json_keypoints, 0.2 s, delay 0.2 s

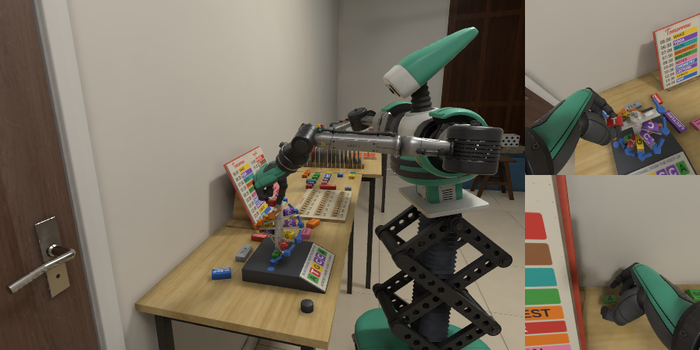R 605 -424 69, 32 43 -85, 80 -59 0, 25, tips 16 19 124, 15 74 126, 6 44 74, -10 41 66, -21 39 59. L 558 305 226, -9 -34 -94, -97 26 -1, 7, tips 15 -31 124, 15 -61 126, 6 -44 66, -10 -42 58, -22 -41 53. Base. Camera 532 1167 519, 6 -97 -25, -100 -5 -4
{"right": {"points": [566.4, -475.0, 170.0, 586.7, -410.3, 68.5, 623.0, -437.1, 68.6], "thumb": [15.5, 18.8, 124.5], "index": [15.4, 74.2, 125.5], "middle": [6.2, 43.6, 73.9], "ring": [-9.7, 40.5, 66.2], "little": [-21.4, 39.5, 59.4]}, "left": {"points": [567.9, 346.6, 337.9, 544.8, 308.9, 225.6, 570.4, 302.1, 225.7], "thumb": [14.9, -31.0, 124.5], "index": [15.5, -60.7, 125.6], "middle": [6.3, -44.4, 66.0], "ring": [-10.1, -41.9, 58.4], "little": [-21.5, -40.6, 53.0]}, "base": [0.0, 0.0, 0.000]}

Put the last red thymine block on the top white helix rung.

{"right": {"points": [566.3, -475.0, 170.0, 586.6, -410.2, 68.5, 623.0, -437.1, 68.7], "thumb": [15.6, 18.8, 124.5], "index": [15.3, 74.1, 125.5], "middle": [6.3, 43.8, 73.2], "little": [-20.9, 39.5, 59.0]}, "left": {"points": [562.5, 341.2, 333.1, 545.8, 297.6, 222.1, 565.5, 294.5, 222.1], "thumb": [15.0, -36.3, 123.2], "index": [16.3, -54.9, 124.1], "middle": [5.9, -44.5, 65.7], "ring": [-10.2, -42.1, 58.2], "little": [-21.2, -40.6, 53.1]}, "base": [0.0, 0.2, 0.000]}
